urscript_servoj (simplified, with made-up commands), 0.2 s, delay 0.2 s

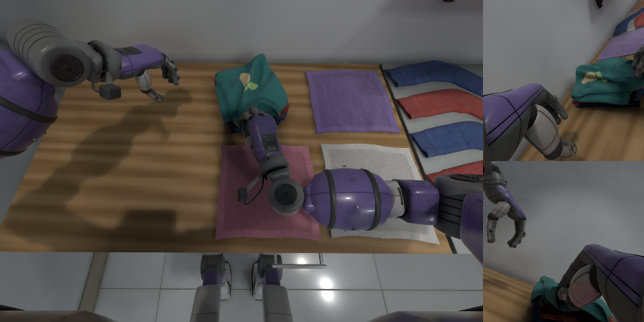R joints 63 39 -94 117 -61 -70 116, 451 -4 839, 72 37 -59, 64 -1 77, 0, tips 14 45 121, 17 56 125, 3 55 124, -13 51 122. L joints 58 57 -34 117 56 -56 11, 516 186 893, 14 -9 -99, -83 53 -17, 40, tips 15 -19 125, 21 -74 126, 4 -74 126, -13 -75 122. Torso joints 405. Base. Head 0 66. Camera 155 0 1262, 41 0 -91, 0 -100 0
right: servoj([1.0918, 0.6766, -1.6396, 2.0482, -1.0685, -1.2212, 2.0291])
right: rq_move(255)
right: set_thumb([0.014, 0.045, 0.121])
right: set_index([0.017, 0.056, 0.125])
right: set_middle([0.003, 0.055, 0.124])
right: set_ring([-0.013, 0.051, 0.122])
left: servoj([1.0037, 0.9911, -0.5991, 2.0471, 0.9712, -0.9781, 0.1952])
left: rq_move(150)
left: set_thumb([0.015, -0.019, 0.125])
left: set_index([0.021, -0.074, 0.126])
left: set_middle([0.004, -0.074, 0.126])
left: set_ring([-0.013, -0.075, 0.122])
set_torso([0.405])
set_base([0.000, 0.000, 0.0000])
set_head([0.0013, 1.1499])

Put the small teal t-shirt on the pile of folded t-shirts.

right: servoj([1.1044, 0.6924, -1.6567, 2.0304, -1.0752, -1.1908, 1.9843])
right: set_thumb([0.019, 0.065, 0.111])
right: set_index([0.020, 0.039, 0.117])
right: set_middle([0.004, 0.049, 0.121])
left: rq_move(149)
left: set_ring([-0.013, -0.074, 0.121])
